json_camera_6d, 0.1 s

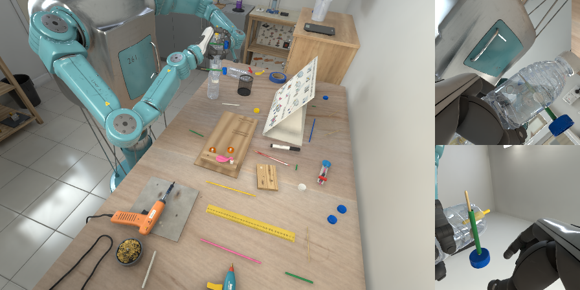R 36 -381 811, 84 -8 54, 8 -96 -27, 24, tips 15 19 125, 15 74 125, 6 44 74. L -2 -362 886, 6 66 -75, 100 0 9, 22, tips 20 -28 123, 21 -66 125, 4 -63 124. Base. Camera 1471, 7 -69 -72
{"right": {"position": [0.036, -0.381, 0.811], "rotation": [-0.537, -0.268, 0.800, 0.082, -0.960, -0.267], "gripper": 0.024, "thumb": [0.015, 0.019, 0.125], "index": [0.015, 0.074, 0.125], "middle": [0.006, 0.044, 0.074]}, "left": {"position": [-0.002, -0.362, 0.886], "rotation": [-0.058, 0.750, 0.658, 0.996, 0.003, 0.085], "gripper": 0.022, "thumb": [0.020, -0.028, 0.123], "index": [0.021, -0.066, 0.125], "middle": [0.004, -0.063, 0.124]}, "base": [0.000, 0.000, 0.000]}

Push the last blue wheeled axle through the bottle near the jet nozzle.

{"right": {"position": [0.036, -0.381, 0.812], "rotation": [-0.537, -0.268, 0.800, 0.082, -0.960, -0.267], "gripper": 0.039, "thumb": [0.015, 0.007, 0.127], "index": [0.017, 0.086, 0.127], "middle": [0.005, 0.049, 0.097]}, "left": {"position": [-0.002, -0.362, 0.886], "rotation": [-0.058, 0.750, 0.658, 0.996, 0.002, 0.085], "gripper": 0.007, "thumb": [0.022, -0.037, 0.121], "index": [0.021, -0.056, 0.123], "middle": [0.004, -0.063, 0.124]}, "base": [0.000, 0.000, 0.000]}
